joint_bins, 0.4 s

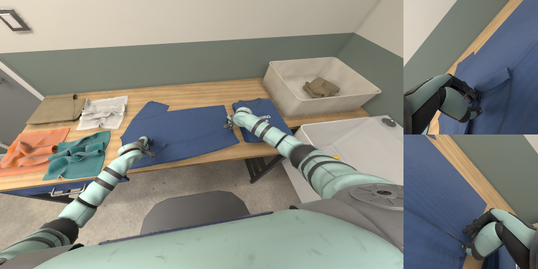R joints 33 34 -40 72 43 -60 53, 546 -250 832, -6 0 -100, 100 -1 -6, 14, tips 9 25 102, 20 51 108, 1 53 106. L joints 13 31 -32 95 18 -60 61, 475 220 835, 15 0 -99, -99 0 -15, 16, tips 12 -25 104, 18 -54 106, 3 -54 106. Torso joints 365. Base. Head -9 54. Camera 77 -11 1485, 55 -9 -83, -15 -99 0

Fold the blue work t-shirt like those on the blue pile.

131 126 128 123 131 129 125 66 129 128 129 128 129 129 129 128 128 127 130 125 130 123 131 133 59 128 128 128 128 128 128 128 128 128 128 128 128 128 128 128
